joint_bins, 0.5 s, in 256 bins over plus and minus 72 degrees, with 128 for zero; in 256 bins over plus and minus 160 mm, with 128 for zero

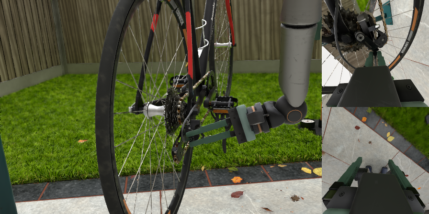R joints 78 1 -79 83 -103 99 -100, 407 58 594, 0 0 -100, 0 -100 0, 80. L joints 23 81 -104 89 -33 -73 61, 256 673 430, 61 74 -29, -41 -3 -91, 12. Torso joints 13. Camera -360 1108 736, 83 -48 -28, -52 -85 -7

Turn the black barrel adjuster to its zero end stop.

128 128 128 128 128 128 128 255 117 99 121 86 120 97 150 0 129
